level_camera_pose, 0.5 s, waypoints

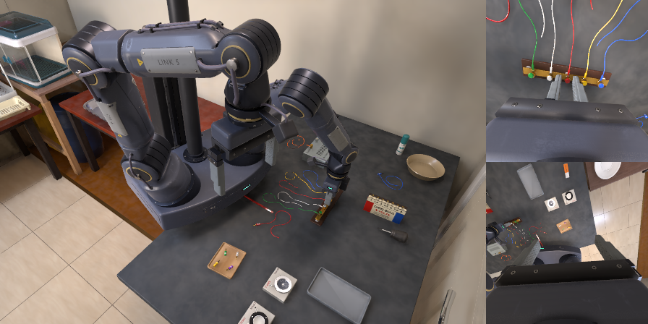R 9 396 410, 0 100 0, -77 0 -64, 110. L 311 841 738, 0 100 0, 51 -1 86, 22. Base. Camera 882, 1 67 74, 100 -1 0
R502599352500600500423500436110 L578710435500600500551499586022 B500500500

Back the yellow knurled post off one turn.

L578707435500600500600500491022
